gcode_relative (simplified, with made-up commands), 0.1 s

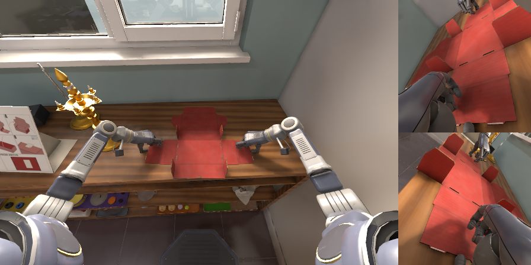R 517 -235 1, 3 14 -99, 17 97 14, 30, tips 16 16 107, 16 78 108, 6 44 74, -10 40 66, -22 39 60. L 528 236 1, 5 -13 -99, -39 91 -14, 30, tips 16 -16 107, 16 -77 108, 6 -44 74, -10 -40 66, -21 -39 60. Base. Head 0 50. Camera 111 0 632, 64 0 -77, 0 -100 0

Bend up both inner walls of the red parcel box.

T1 G91 G1 X0.0 Y0.0 Z0.0 A0.0 B0.0 C0.0 S30.2
T2 G91 G1 X-0.5 Y-0.7 Z0.2 A0.0 B0.0 C0.0 S30.3
